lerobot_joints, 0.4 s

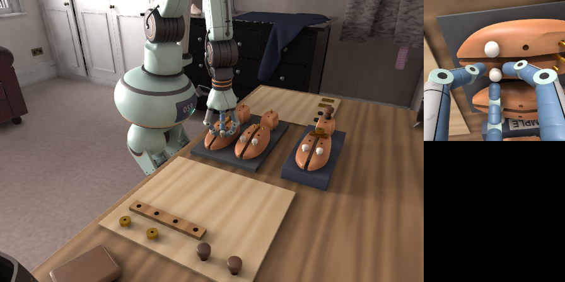R joints 28 26 130 17 19 -99, 302 -167 73, 0 4 -100, 59 81 3, 27, tips 0 -21 146, 19 10 146, -19 12 146. Torso joints 281. Base. Camera 698 -959 538, -42 76 -49, 88 48 0
{"j1.pos": 28.4, "j2.pos": 25.7, "j3.pos": 130.4, "j4.pos": 17.1, "j5.pos": 19.1, "j6.pos": -98.6, "grip.pos": 19, "thumb_x.pos": 0.0, "thumb_y.pos": -21.1, "thumb_z.pos": 145.9, "index_x.pos": 19.2, "index_y.pos": 10.3, "index_z.pos": 146.0, "middle_x.pos": -19.0, "middle_y.pos": 11.5, "middle_z.pos": 146.4, "t1.pos": 281.1, "forward.pos": 0.0, "left.pos": 0.0, "turn_left.pos": 0.0}

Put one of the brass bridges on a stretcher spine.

{"j1.pos": 27.5, "j2.pos": 16.6, "j3.pos": 130.6, "j4.pos": 11.1, "j5.pos": 27.5, "j6.pos": -91.3, "grip.pos": 19, "thumb_x.pos": 0.0, "thumb_y.pos": -21.7, "thumb_z.pos": 146.9, "index_x.pos": 19.1, "index_y.pos": 10.4, "index_z.pos": 146.1, "middle_x.pos": -18.8, "middle_y.pos": 11.2, "middle_z.pos": 146.5, "t1.pos": 281.2, "forward.pos": 0.0, "left.pos": 0.0, "turn_left.pos": 0.0}
